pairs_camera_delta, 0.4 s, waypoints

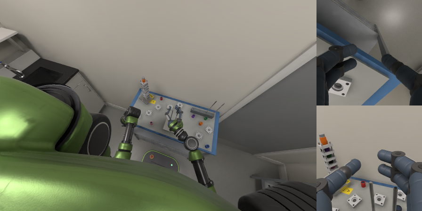R 99 19 690, -4 -87 49, 100 -4 2, 24, tips 0 -21 146, 12 20 147, -12 20 147. L -231 168 883, 0 49 87, -99 15 -8, 35, tips 0 27 145, 12 -25 147, -12 -25 147. Base. Camera 910, 0 -49 -87

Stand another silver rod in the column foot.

R: position x=+5 y=-3 z=-7 rotation rx=+0.0 ry=-0.3 rz=+0.2 grip=-1 thumb thumb_x=+0 thumb_y=+0 thumb_z=+0 index index_x=+0 index_y=+0 index_z=+0 middle middle_x=+0 middle_y=+0 middle_z=+0 | L: position x=+0 y=+0 z=+0 rotation rx=+0.1 ry=-0.5 rz=-0.5 grip=+1 thumb thumb_x=+0 thumb_y=+0 thumb_z=+0 index index_x=+0 index_y=+0 index_z=+1 middle middle_x=+0 middle_y=+0 middle_z=+1 | base forward=+0 left=+0 turn_left=+0.0
